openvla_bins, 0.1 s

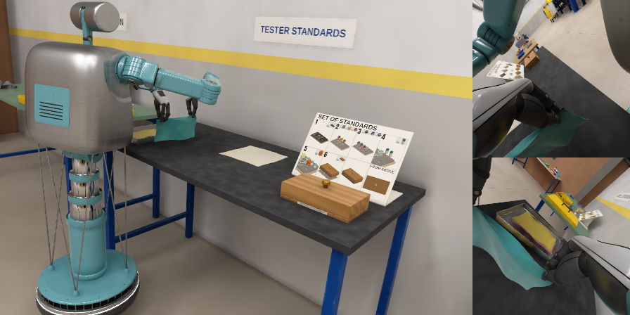R -232 -221 1948, -8 95 30, -76 -25 60, 0, tips 15 39 125, 21 51 126, 4 54 126. L -361 -185 1797, -7 95 30, -76 -25 60, 0, tips 15 -38 125, 22 -52 126, 4 -53 127. Base. Camera 548, 8 -95 -30

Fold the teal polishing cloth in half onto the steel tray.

127 128 129 129 128 126 0 128 128 128 128 128 128 128 128 128 127 127 129 127 127 127 0 128 128 128 128 128 128 128 128 128 128 128 128
